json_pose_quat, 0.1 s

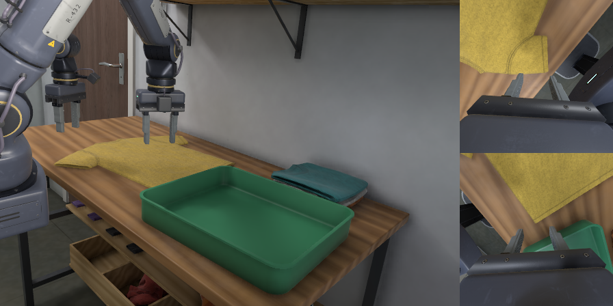R 429 -178 136, 0 0 -100, 92 -38 0, 54. L 328 123 114, 0 0 -100, -88 -47 0, 54. Base. Camera -106 -903 392, 71 64 -30, 69 -72 8
{"right": {"position": [0.429, -0.178, 0.136], "rotation": [0.000, -0.832, -0.555, 0.000], "gripper": 0.054}, "left": {"position": [0.328, 0.123, 0.114], "rotation": [0.001, -0.856, 0.517, -0.001], "gripper": 0.054}, "base": [0.000, 0.000, 0.000]}

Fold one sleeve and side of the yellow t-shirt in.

{"right": {"position": [0.430, -0.176, 0.116], "rotation": [0.001, -0.786, -0.619, 0.001], "gripper": 0.048}, "left": {"position": [0.322, 0.122, 0.098], "rotation": [0.001, -0.816, 0.579, -0.001], "gripper": 0.048}}
